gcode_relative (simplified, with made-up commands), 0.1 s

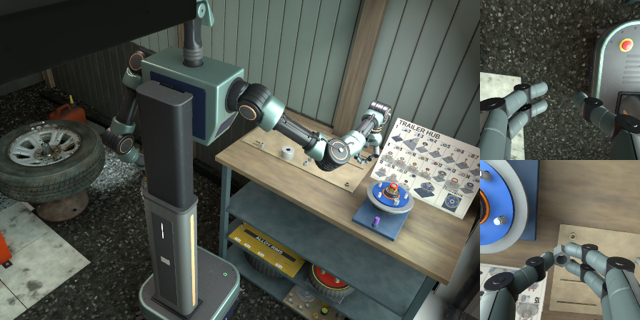R 458 -577 1036, 0 0 -100, -8 100 0, 11, tips 0 -14 145, 12 14 146, -12 13 147. L 105 331 593, -2 12 -99, -8 -99 -12, 30, tips 0 24 145, 12 -23 147, -12 -23 147. Base. Camera -961 -744 2028, 69 37 -62, 51 -86 6

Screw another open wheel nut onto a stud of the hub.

T1 G91 G1 X-0.2 Y-1.9 Z-1.0 A0.0 B0.0 C0.0 S0.0
T2 G91 G1 X-0.1 Y-1.1 Z0.6 A0.0 B0.0 C0.0 S29.7
M100 (base) -6.6 -20.1 -2.4
